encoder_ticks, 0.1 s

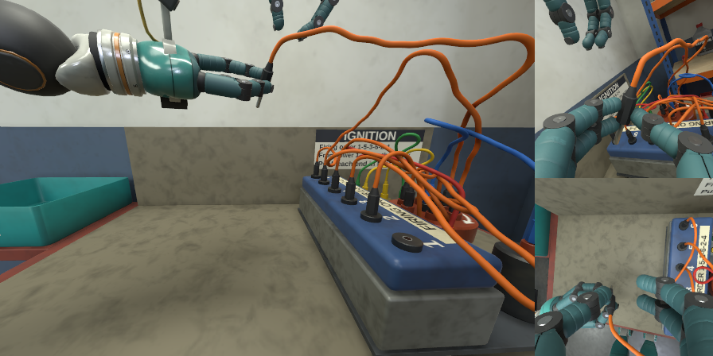R joints 130 55 -80 78 -66 86 -38, 534 -72 1246, 28 24 -93, 9 -97 -23, 25, tips 0 -22 145, 12 21 147, -12 21 146. L joints 72 64 -57 119 41 -3 105, 495 -15 1146, 40 -92 1, -82 -36 -46, 9, tips 0 15 145, 12 -10 146, -12 -12 146. Torso joints 469. Base. Head -4 13. Camera 201 -7 1070, 97 -7 -23, -7 -100 0
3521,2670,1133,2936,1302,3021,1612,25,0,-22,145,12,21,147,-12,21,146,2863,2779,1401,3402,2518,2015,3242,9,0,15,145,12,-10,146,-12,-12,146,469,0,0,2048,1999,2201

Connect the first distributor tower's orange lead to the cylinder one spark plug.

3508,2692,1147,3030,1288,2962,1651,25,0,-22,145,12,21,146,-12,20,147,2863,2779,1400,3401,2519,2016,3243,0,0,6,142,12,-3,143,-12,-4,143,469,0,0,2048,1999,2201
